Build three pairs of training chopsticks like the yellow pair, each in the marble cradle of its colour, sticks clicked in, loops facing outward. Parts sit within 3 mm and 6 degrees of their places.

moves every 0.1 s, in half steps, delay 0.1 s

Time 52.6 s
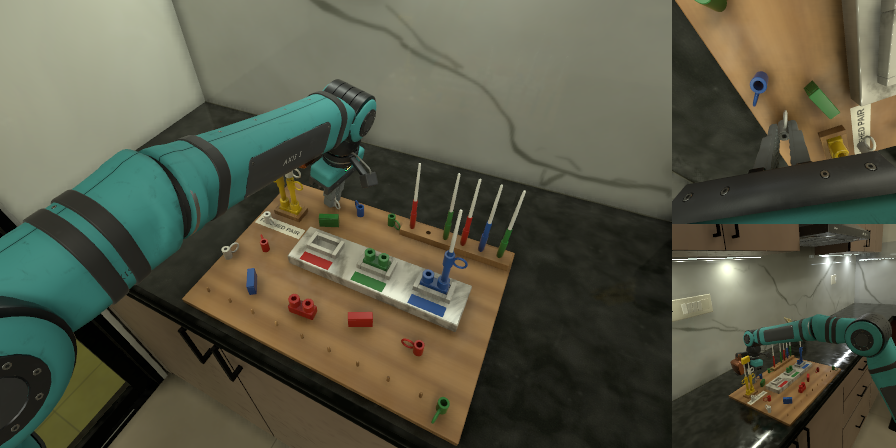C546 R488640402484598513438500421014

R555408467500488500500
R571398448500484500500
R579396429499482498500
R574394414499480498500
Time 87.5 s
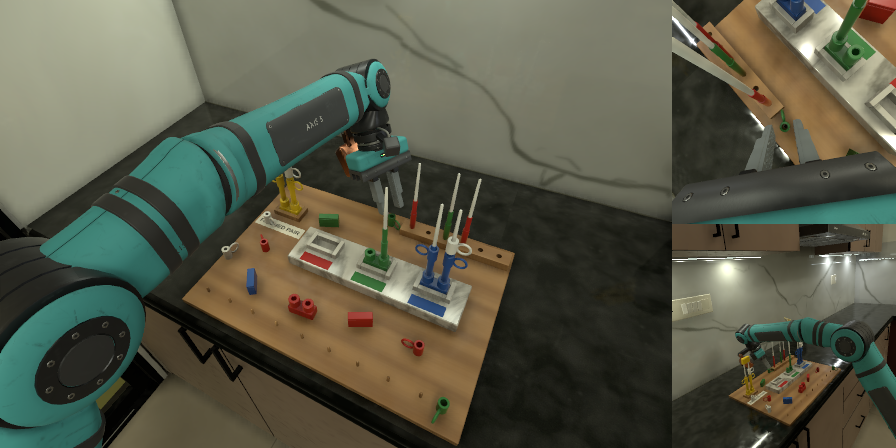C546 R518633385523591464416500446027

hold
R498504499
R498514499
R498528499
R498534499
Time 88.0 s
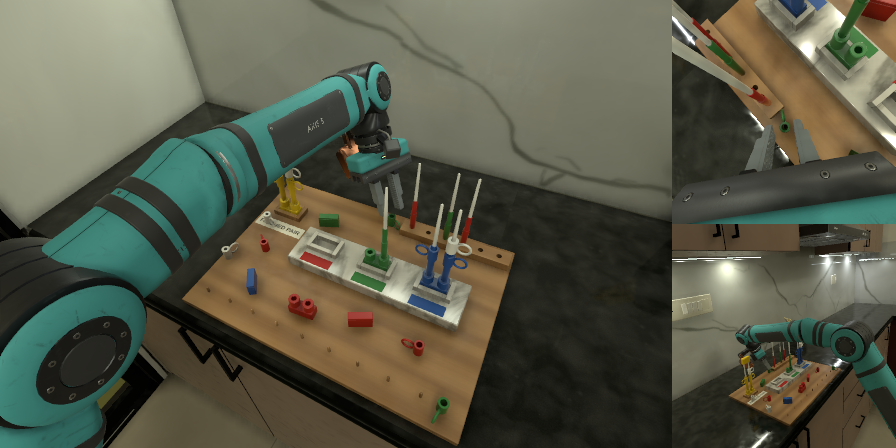C546 R518635386523591464416500446027

R499532497
R499522497
R498510499
hold
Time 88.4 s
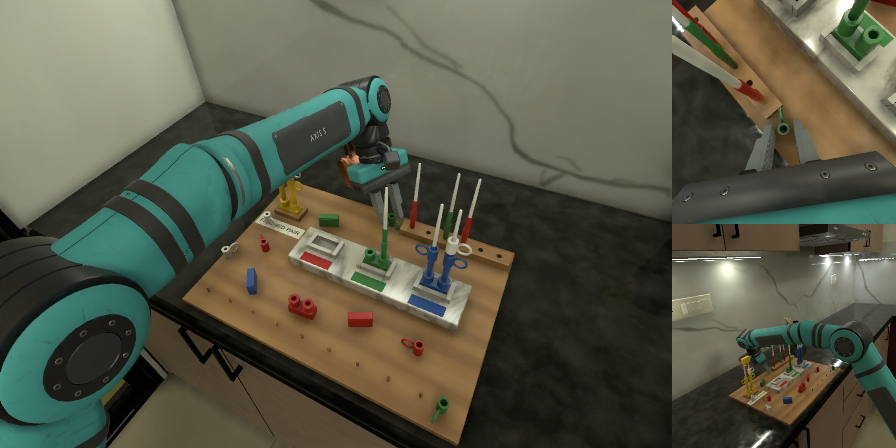C546 R518640385523591464416500446027

hold
R497496498500500500473
hold
hold
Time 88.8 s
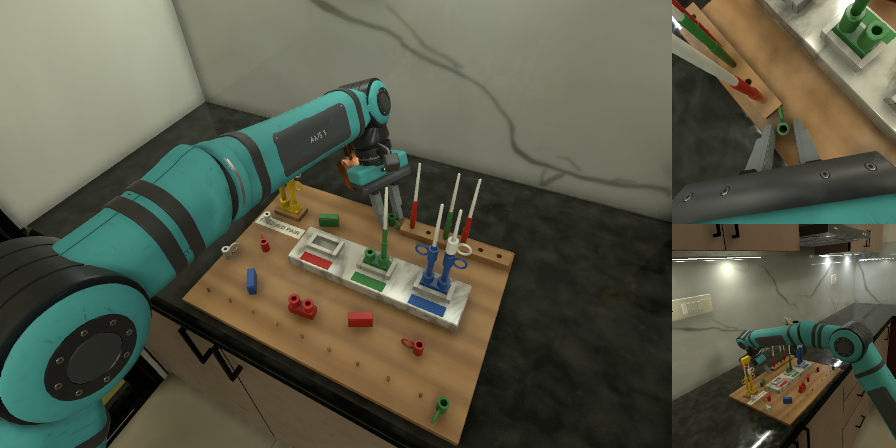C546 R518641386523591464416500446026

hold
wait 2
R498490499
R499478497
R498450496500498500500
